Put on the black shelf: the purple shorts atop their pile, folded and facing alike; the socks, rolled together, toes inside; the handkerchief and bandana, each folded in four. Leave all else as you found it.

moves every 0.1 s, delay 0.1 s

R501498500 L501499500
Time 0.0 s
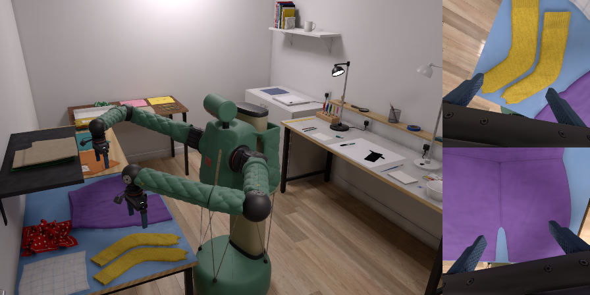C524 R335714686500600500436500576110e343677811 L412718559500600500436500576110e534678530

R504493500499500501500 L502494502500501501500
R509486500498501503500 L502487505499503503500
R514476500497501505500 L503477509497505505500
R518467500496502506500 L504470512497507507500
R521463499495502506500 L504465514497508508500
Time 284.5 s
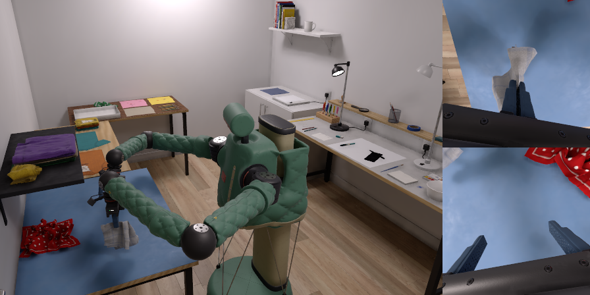C524 R361738630493591459402501518110e382712775 L386728565500600500483500599003e484684485

L502471494501498501500
L502465493502497500500
L500461494502497501500
L499461494502497501500e499488503
L497461494502497501500e497485505
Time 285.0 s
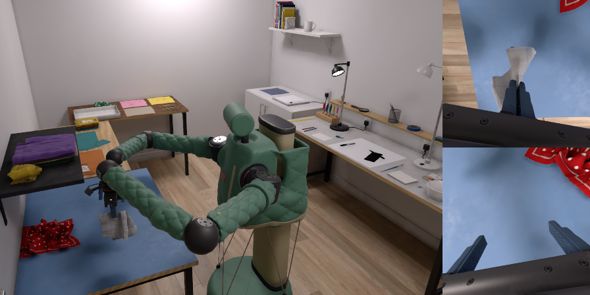C524 R361738630493591459402501518110e382711775 L386712562499600503479497598003e487678485

L497461495502498501500e495487506
L496462495502498501500e495488506
L495461496502497501500e494487507
L494461496502497501500e492488508
L493462496502497501500e491487509
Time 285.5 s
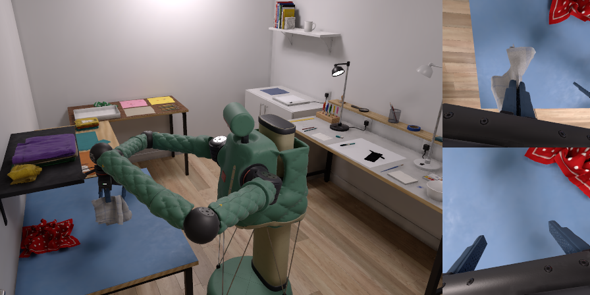C524 R361738630493591459402501518110e382712775 L383691559497600507474493596003e487669487

L492462497502497500500
L492461497502497501500
L490462497502497501500
L489463499502497501500
L487464500502497501500e485485516
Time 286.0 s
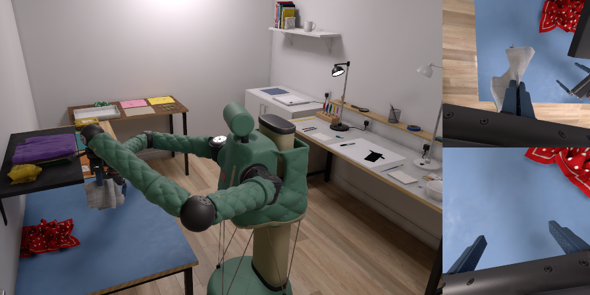C524 R361738630493591459402501518110e382711775 L378671558496599510469489594003e484661491

L486464500502497501500e488477518
L485463501502498501500e490471520
L484465502502498501500e486477521
L481465503503497501500e481484523
L479468503503497501500
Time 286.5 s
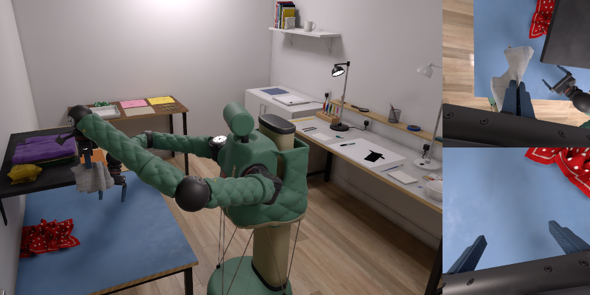C524 R361738630493591459402501518110e382711775 L369652558494599514465485592003e479647500

R501499499 L477470505503497501500
L475474508503496501500
L472481512503497502500
L470488516503498502500
L471493521503499502500e471499532
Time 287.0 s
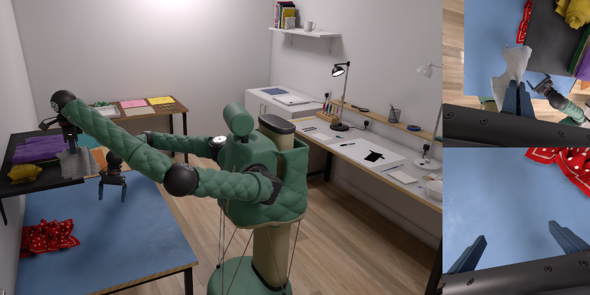C524 R361738630493591459402501518110e382711775 L354639563491598520460478589003e468641513

L472495524503500502500e472499533
L474495526503500502500e471500534
L474496527503500502500e471503536
L475497528502500502500e471503538
L476498528502500502500e473503538
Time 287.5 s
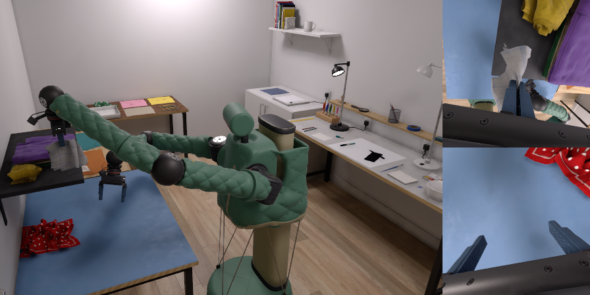C524 R361738630493591459402501518110e382711775 L338638577489596525460472588003e456639529

L478498529503499502500
L480499530503499502500
L482505529503500502500
L483510529
L487512523502500501500
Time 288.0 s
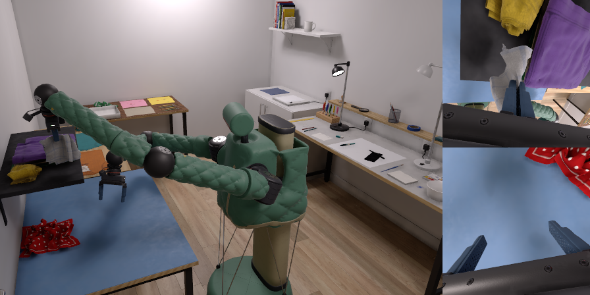C524 R361738630493591459402501518110e382711775 L326639593486595530461467586003e445640544

L493509516e487508518
L498504506e491505514
Le493504512
hold
L502499500
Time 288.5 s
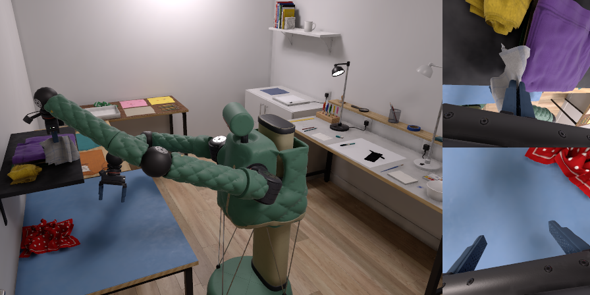C524 R361738630493591459402501518110e382711775 L322643599486594531461466585003e442642549

hold
hold
hold
hold
hold
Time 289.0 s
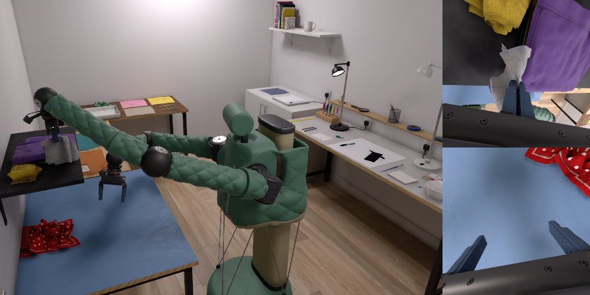C524 R361738630493591459402501518110e382711775 L322643599486594531461466586003e442642549

hold
hold
hold
hold
hold
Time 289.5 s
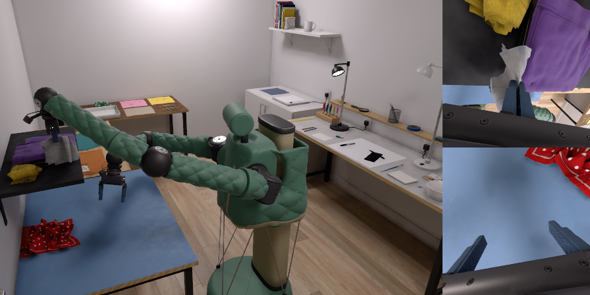C524 R361738630493591459402501518110e382711775 L322643599486594531461466585003e442642549

hold
hold
hold
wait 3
L502503499501500501500
L501508499502500501500
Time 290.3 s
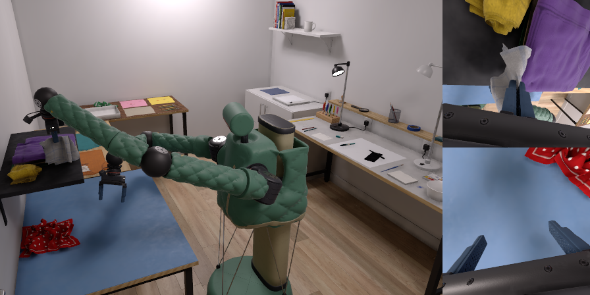C524 R361738630493591459402501518110e382711775 L322643599486594531461466585003e442642549

L500513498504500501500
L500516499505500502500
L501515498506500503500
L503510496507500503500
L505506495507500503500
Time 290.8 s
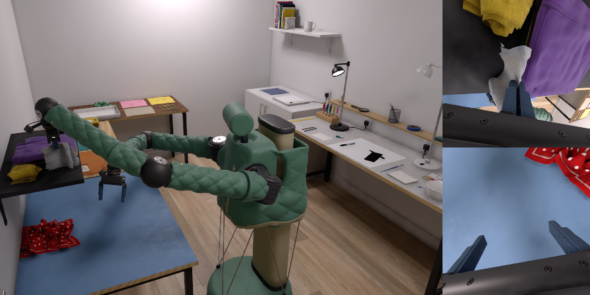C524 R361738630493591459402501518110e382711775 L321651598482591539462458582003e442649541

L506505492507500503500e501515486
L506503491507500503500
L506502491507500503500
L505503492507500503500
L505503492507500503500
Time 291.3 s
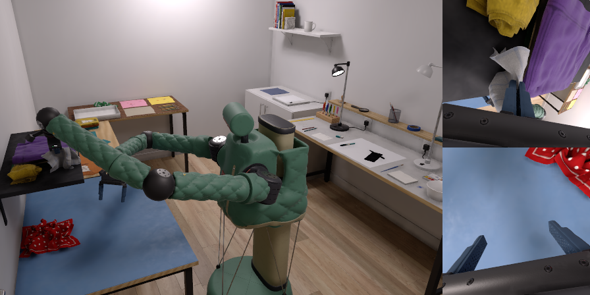C524 R361738630493591459402501518110e382711775 L323654594477584550465445576003e446655529

L504504492507500503500
L505503493507500504500
L505504494507500504500
L505503494506500503500
L504503494506501503500
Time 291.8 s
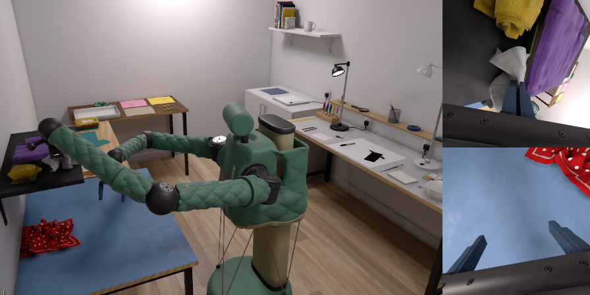C524 R361738630493591459402501518110e382711775 L325657591472575560469434569003e450664520

L504504494507501503500
L504504494507500503500
L504503493507499503500
L504501495506500502500e500513496
L504501497504501502500
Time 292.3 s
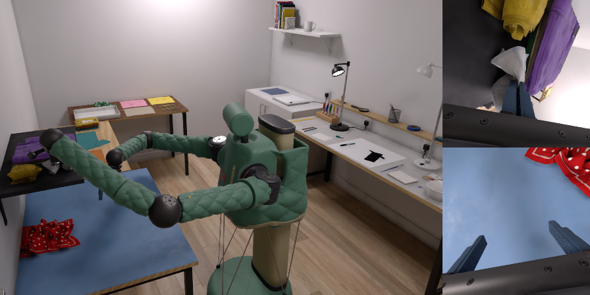C524 R361738630493591459402501518110e382711775 L326659588468566568472425560003e453673513

L502499499502500501500
hold
L502498500
hold
hold
